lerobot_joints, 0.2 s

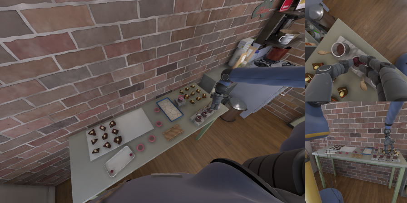R joints 96 73 -124 100 -64 -17 -30, 622 -688 108, 5 -23 -97, -83 54 -17, 14, tips 0 -19 177, 15 17 178, -15 18 179. Torso joints 917. Base. Camera 132 -26 879, 64 -12 -76, -19 -98 -1
{"j1.pos": 95.6, "j2.pos": 73.0, "j3.pos": -124.3, "j4.pos": 100.1, "j5.pos": -64.3, "j6.pos": -16.9, "j7.pos": -29.8, "grip.pos": 9, "thumb_x.pos": 0.0, "thumb_y.pos": -19.0, "thumb_z.pos": 176.8, "index_x.pos": 15.2, "index_y.pos": 17.1, "index_z.pos": 177.7, "middle_x.pos": -15.2, "middle_y.pos": 18.3, "middle_z.pos": 178.6, "t1.pos": 917.0, "forward.pos": 0.0, "left.pos": 0.0, "turn_left.pos": 0.0}

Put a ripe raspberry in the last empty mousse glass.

{"j1.pos": 96.7, "j2.pos": 73.3, "j3.pos": -123.0, "j4.pos": 103.7, "j5.pos": -67.7, "j6.pos": -17.2, "j7.pos": -26.0, "grip.pos": 9, "thumb_x.pos": 0.0, "thumb_y.pos": -19.1, "thumb_z.pos": 176.8, "index_x.pos": 15.2, "index_y.pos": 17.3, "index_z.pos": 177.7, "middle_x.pos": -15.2, "middle_y.pos": 18.1, "middle_z.pos": 178.6, "t1.pos": 917.0, "forward.pos": 0.0, "left.pos": 0.0, "turn_left.pos": 0.0}
